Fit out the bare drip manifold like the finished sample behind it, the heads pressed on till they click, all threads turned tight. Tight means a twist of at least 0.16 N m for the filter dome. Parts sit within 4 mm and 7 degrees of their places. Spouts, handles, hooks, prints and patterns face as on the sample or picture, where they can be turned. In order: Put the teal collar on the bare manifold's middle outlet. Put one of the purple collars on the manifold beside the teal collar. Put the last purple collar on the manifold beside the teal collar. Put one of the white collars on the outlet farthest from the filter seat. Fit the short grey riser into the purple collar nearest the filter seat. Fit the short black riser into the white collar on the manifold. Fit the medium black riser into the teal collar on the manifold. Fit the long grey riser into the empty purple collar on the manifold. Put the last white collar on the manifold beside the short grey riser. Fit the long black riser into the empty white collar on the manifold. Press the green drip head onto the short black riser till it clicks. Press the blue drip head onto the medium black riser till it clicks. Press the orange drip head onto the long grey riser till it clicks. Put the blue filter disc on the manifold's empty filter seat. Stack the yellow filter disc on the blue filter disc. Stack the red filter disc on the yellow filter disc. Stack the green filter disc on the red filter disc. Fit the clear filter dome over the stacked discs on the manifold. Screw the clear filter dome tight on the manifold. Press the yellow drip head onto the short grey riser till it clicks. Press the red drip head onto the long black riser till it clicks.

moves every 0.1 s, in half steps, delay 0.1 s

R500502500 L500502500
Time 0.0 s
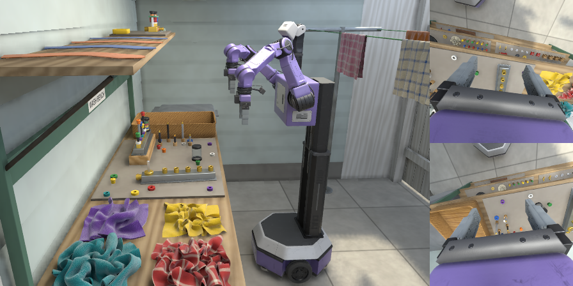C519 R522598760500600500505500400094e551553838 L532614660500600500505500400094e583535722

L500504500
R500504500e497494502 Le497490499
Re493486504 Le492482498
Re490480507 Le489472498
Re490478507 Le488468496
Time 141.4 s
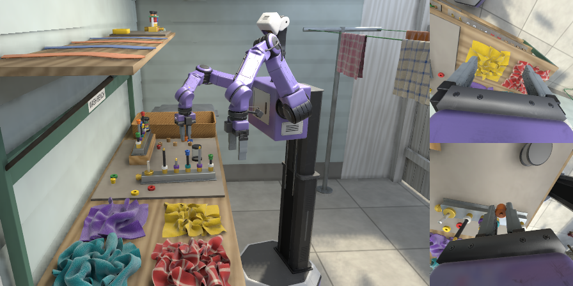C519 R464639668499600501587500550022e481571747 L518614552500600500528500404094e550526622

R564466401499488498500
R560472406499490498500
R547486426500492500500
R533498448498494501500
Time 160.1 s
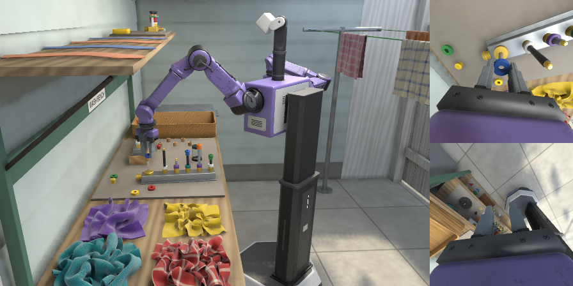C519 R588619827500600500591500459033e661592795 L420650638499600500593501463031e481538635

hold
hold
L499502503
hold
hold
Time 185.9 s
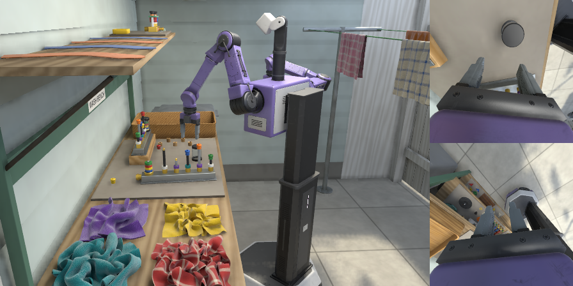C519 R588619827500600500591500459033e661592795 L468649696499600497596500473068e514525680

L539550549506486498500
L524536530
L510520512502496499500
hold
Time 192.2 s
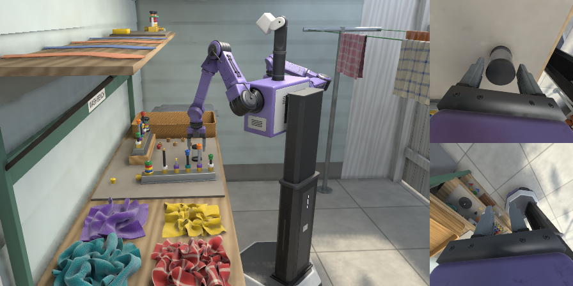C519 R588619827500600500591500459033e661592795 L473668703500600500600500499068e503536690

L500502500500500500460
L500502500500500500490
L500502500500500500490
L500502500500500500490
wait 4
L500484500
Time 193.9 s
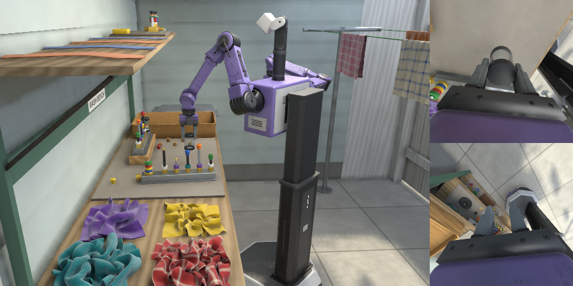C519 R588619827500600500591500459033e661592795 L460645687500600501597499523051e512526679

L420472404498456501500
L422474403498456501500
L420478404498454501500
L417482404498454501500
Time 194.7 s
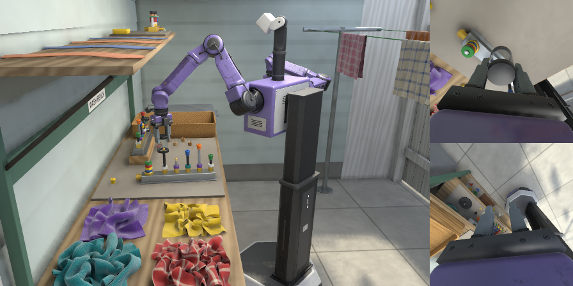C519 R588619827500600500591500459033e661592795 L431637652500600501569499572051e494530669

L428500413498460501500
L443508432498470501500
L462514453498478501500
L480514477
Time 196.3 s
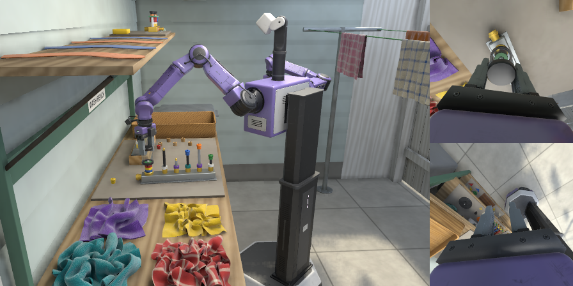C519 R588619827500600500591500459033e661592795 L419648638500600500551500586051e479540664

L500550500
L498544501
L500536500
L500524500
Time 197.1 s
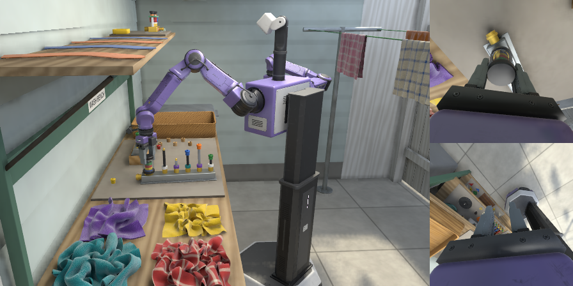C519 R588619827500600500591500459033e661592795 L419656638500600500552500586051e475544662

L498508501498586501500
L498506501499616503500
L498504501501620502500e505486446
L498504501501620502500
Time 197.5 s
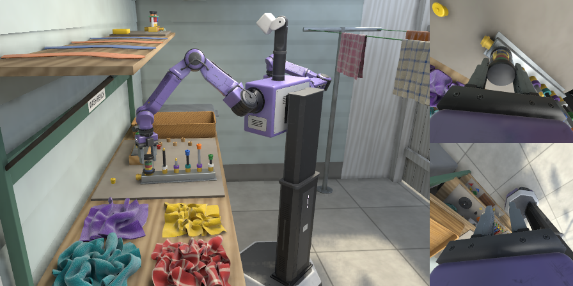C519 R588619827500600500591500459033e661592795 L420657638500600500592500540051e475542656

L497504502501622502500
L497504502501622502500
L497504502501622502500e505496439
L497504502501622502500
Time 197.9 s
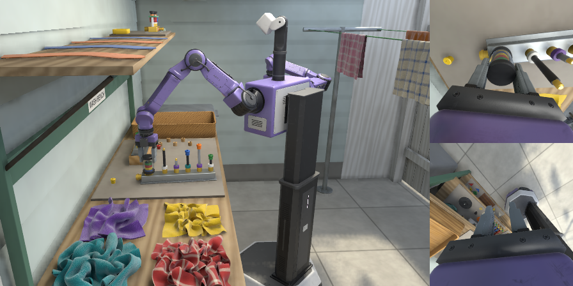C519 R588619827500600500591500459033e661592795 L420657638500600500593500464051e476541646

L497504502501622502500
L497504502501622502500
L496504501501622502500e508508435
L496504501501620502500
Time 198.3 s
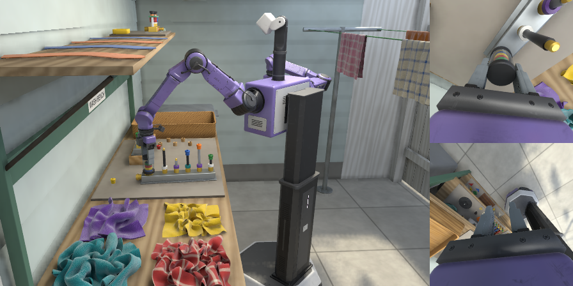C519 R588619827500600500591500459033e661592795 L420657638500600500542500409051e477542636

L494504502501620502500e505510456
L495504503501622502500e503506479
L495504503500622500500e502502492
L495504503500622500500e501502494
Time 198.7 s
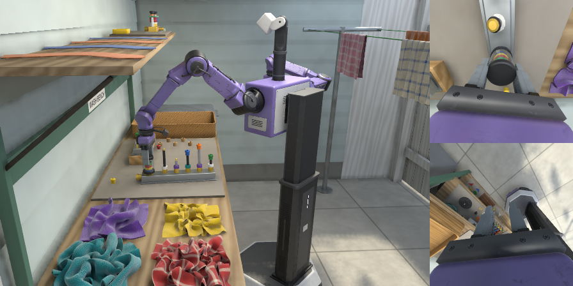C519 R588619827500600500591500459033e661592795 L420657637500600500466500406051e478543630

L495502503500622500500e499502496
L495502503500622500500e499502498
L495502503500622500500e499500498
L495502503500620500500e499502498
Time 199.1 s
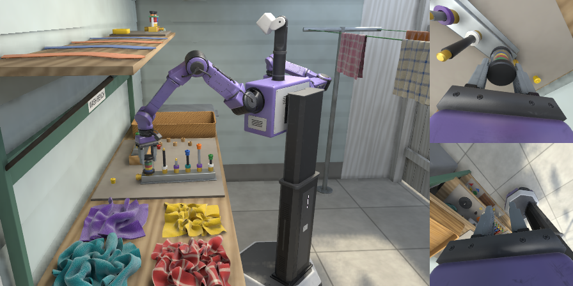C519 R588618827500600500591500459033e661592795 L420657637500600500410500456051e478543629

L495502503500620500500e499502498
L495502503500622500500e500502500
L496502505500622500500e500500500
L496502505500622500500e501500497
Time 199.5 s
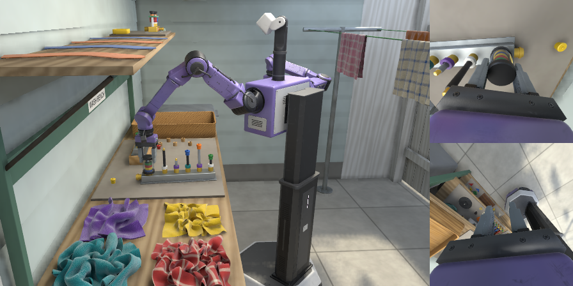C519 R588618827500600500591500459033e661592795 L420657637500600500405500532051e478543629

L496502505500618500500e499498506
L496502505500602500500e499498503
L498502504500580500500e501500502
L498502504500548500500
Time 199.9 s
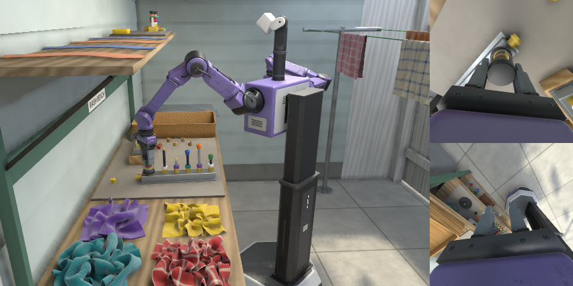C519 R588618827500600500591500459033e661592795 L419657637500600500444500583051e478543629

hold
hold
hold
L498502504500502500511
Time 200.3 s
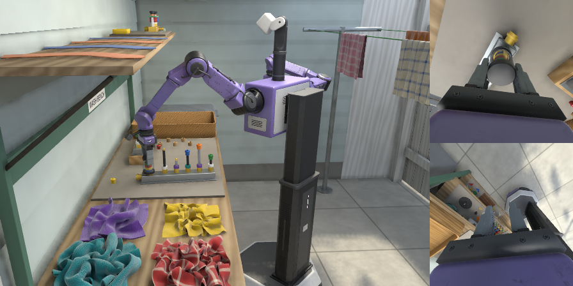C519 R588618827500600500591500459033e661592795 L419657637500600500452500588051e478544629

hold
hold
hold
L500502500500492500500
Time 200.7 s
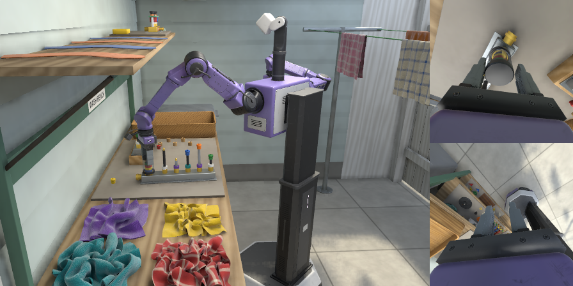C519 R588619827500600500591500459033e661592795 L419657638500600500453500588062e478544629

L502502499500458500500
L502502499500418500500
L500502500500392500500
L500502500500384500500
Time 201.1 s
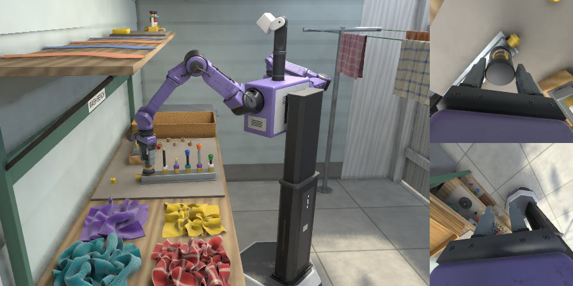C519 R588619827500600500591500459033e661592795 L419657638500600500421500561062e477542634

L500502500500384500500
L500502500500384500500
L500502500500384500500
L500502500500384500500
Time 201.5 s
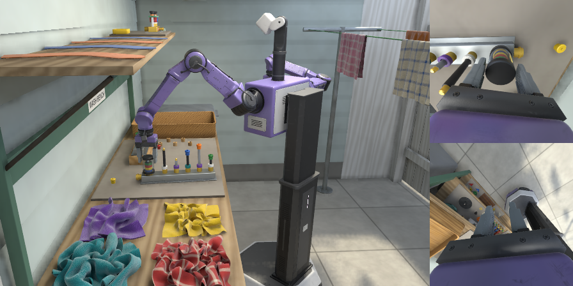C519 R588619827500600500591500459033e661592795 L419657638500600500401500490062e476541644

L500502500500384500500e495502558
L500502500500384500500
L500502500500384500500
L500502500502384499500
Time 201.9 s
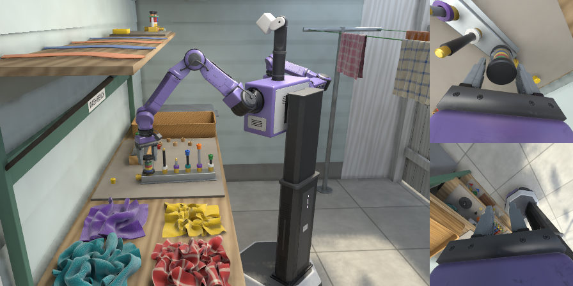C519 R588619827500600500591500459033e661592795 L419657638500600500434500424062e475542655

L499502498502384499500
L499502498500384500500
L499502498500384500500
L503502501500384500500e499516546
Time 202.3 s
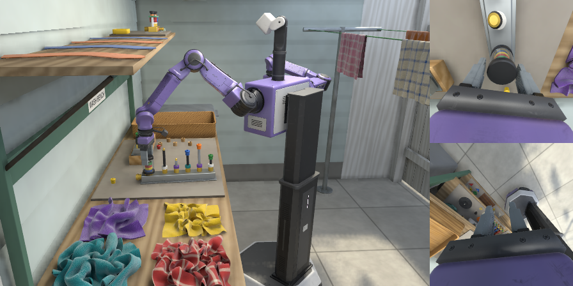C519 R588619827500600500591500459033e661592795 L419657638500600500504500400062e474544662

L502502499500384500500
L500502500500384500500
L500502500500384500500
L500502500500388500500
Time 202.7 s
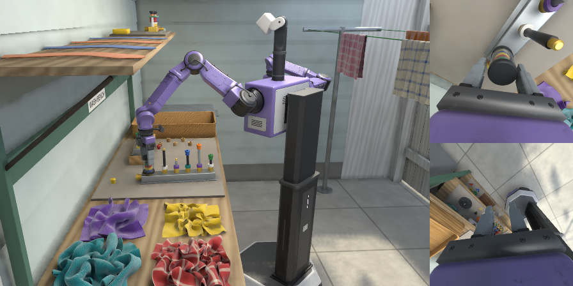C519 R588619827500600500591500459033e661592795 L419657638500600500571500430062e474548670

L500502500500404500500e500514529
L500502500500424500500
L500502500500456500500
hold
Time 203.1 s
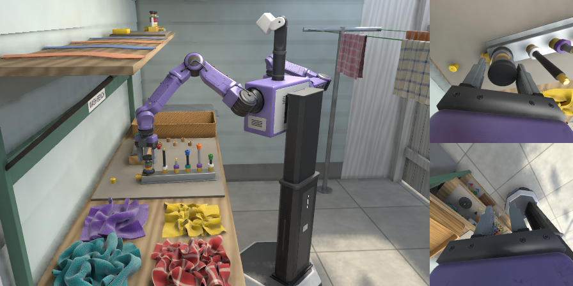C519 R588619827500600500591500459033e661592795 L419657638500600500597500474062e474550674

L500502500501496502500
hold
hold
L500502500500500500484
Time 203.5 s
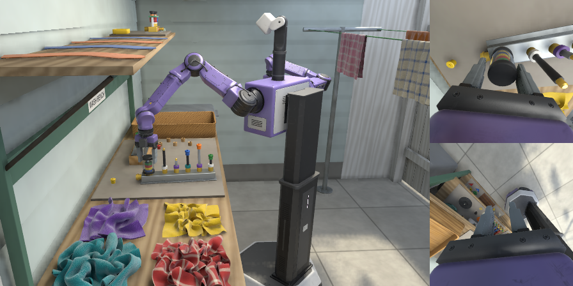C519 R588619827500600500591500459033e661592795 L419657638500600500597501476062e474550674

hold
hold
hold
L496502501500508500500
L496502501500546500493
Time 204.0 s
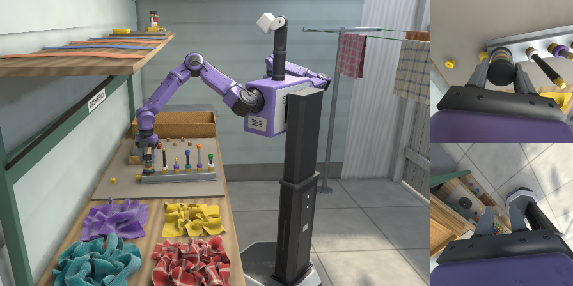C519 R588619827500600500591500459033e661592795 L420657638500600500597500476051e474550674

L496502501500588500504e501488480
L496502501500616500500
L496502501500626500500
L496502501500626500500e502482463
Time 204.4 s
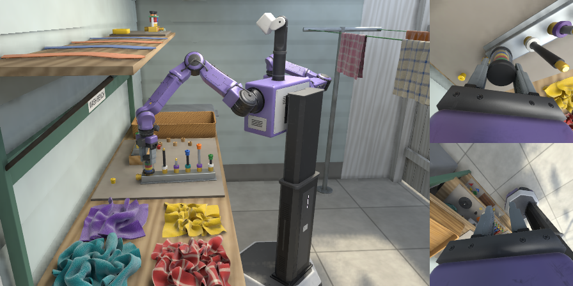C519 R588619827500600500591500459033e661592795 L420657638500600500571500429051e474547669

L496502501500626500500
L494502502500626500500
L494502502500628500500
L494502502500628500500e503486457
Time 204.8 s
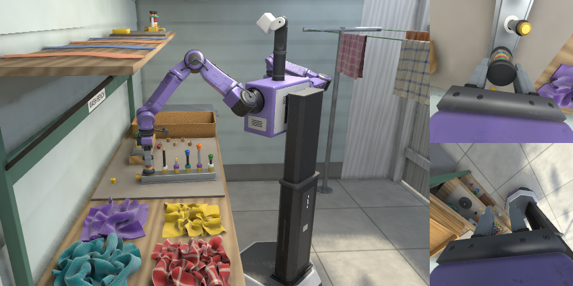C519 R588619827500600500591500459033e661592795 L420657638500600500498500400051e475544661

L494502502500628500500
L495502503500626500500
L495502503500626500500
L495502503500628500500
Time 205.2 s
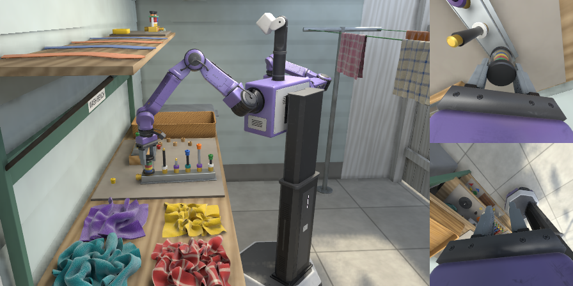C519 R588619827500600500591500459033e661592795 L420657637500600500426500432051e475542652

L495502503501628502500
L496502505503628501500e506498443
L496502505502626499500
L496502505502626499500
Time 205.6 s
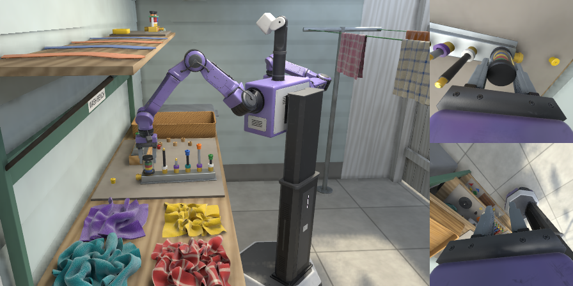C519 R588619827500600500591500459033e661592795 L420658637500600500400500507051e476541642

L496502505500624500500
L498502504500606500500
L498502504500584500500
L498502504502550499500
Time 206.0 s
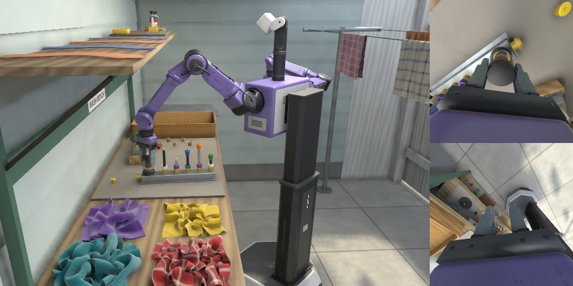C519 R588618827500600500591500459033e661592795 L419658637500600499430500572051e478543633

hold
hold
L498502504500502500500
hold
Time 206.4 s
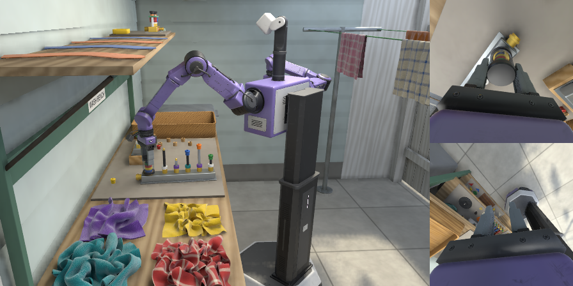C519 R588618827500600500591500459033e661592795 L419658637500600500442500582051e478543631

L498502504500502500511
hold
L499502503500500500500
hold
L502502499500492500500
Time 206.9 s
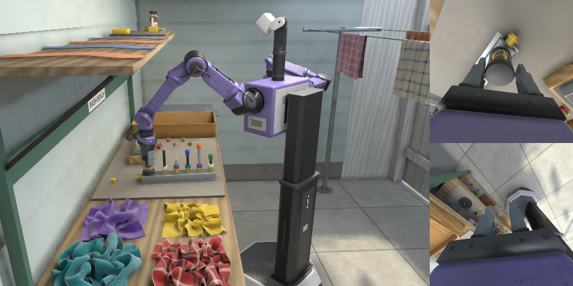C519 R588619827500600500591500459033e661592795 L419658638500600500442500582062e478543631

L500502500500456500500
L500502500500412500500
L500502500500384500500
L500502500500376500500
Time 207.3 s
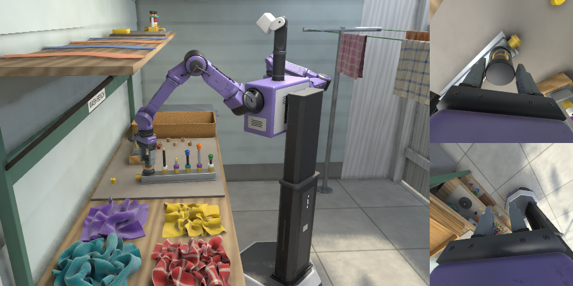C519 R588618827500600500591500459033e661592795 L419658638500600500418500557062e477542637

L500502500500376500500
L500502500500374500500
L500502500500374500500e495500561
L500502500500376500500
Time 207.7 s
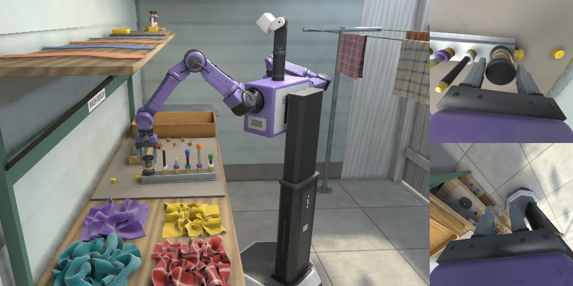C519 R588619827500600500591500459033e661592795 L419658638500600500402500479062e476542648

L500502500500376500500
L500502500500376500500
L500500500500374500500
L500502500500374500500e498514552
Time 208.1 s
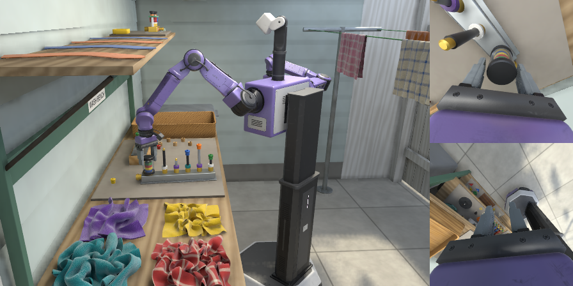C519 R588619827500600500591500459033e661592795 L419658638500600500448500415062e475543658

L500502500500376500500
L500502500501376502500
L500502500501376502500
L500502500500374500500e499518542
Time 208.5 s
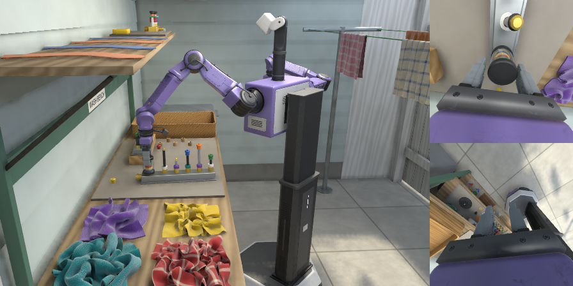C519 R588619827500600500591500459033e661592795 L419658638500600500526500403062e474546666

L501502497502374499500
L499502498500374500500
L500502500500376500500e499520534
L500502500500378500500
